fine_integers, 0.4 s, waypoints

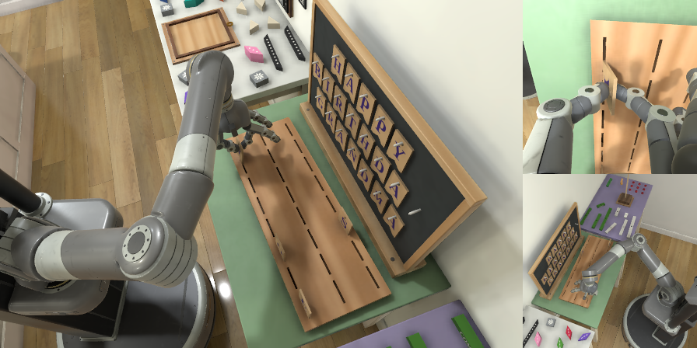R 498 331 81, 9 3 -100, 93 36 9, 1, tips 0 -12 176, 30 105 171, 0 12 178, -30 106 171. Base. Camera 630 -249 851, -7 53 -85, 100 0 -8
49773,33122,8114,17451,25437,1113,50,0,-1217,17579,3034,10546,17117,0,1163,17801,-3034,10566,17061,0,0,0

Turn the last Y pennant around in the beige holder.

49854,33072,8084,17431,25419,1170,888,0,-1732,17598,3034,10540,17123,0,1629,17849,-3034,10536,17078,30,0,-10
